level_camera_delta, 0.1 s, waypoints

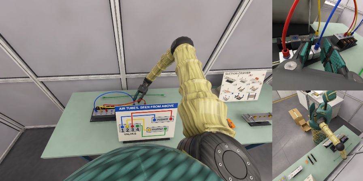R 7 729 586, -49 32 -81, -86 0 52, 31. Base. Head -30 46. Camera 834, 0 72 69, 100 0 0

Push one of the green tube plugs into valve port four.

R503493503506492497500 B500500500 E502500
